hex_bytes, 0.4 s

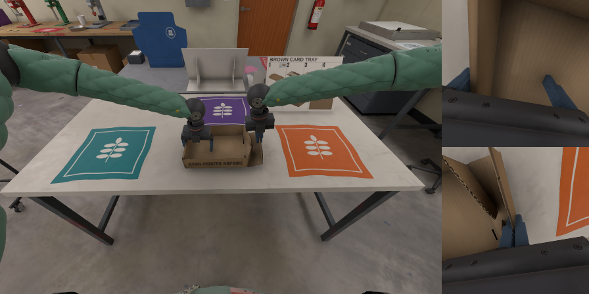R 166 508 546, 15 99 0, 99 -15 -2, 2. L -104 567 552, -1 100 0, 100 1 -2, 107. Base. Head 0 45. Camera 588, 0 71 70, 100 0 0

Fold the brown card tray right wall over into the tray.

80774A76B6C67FD806FFF800800800800800800037800800800800800
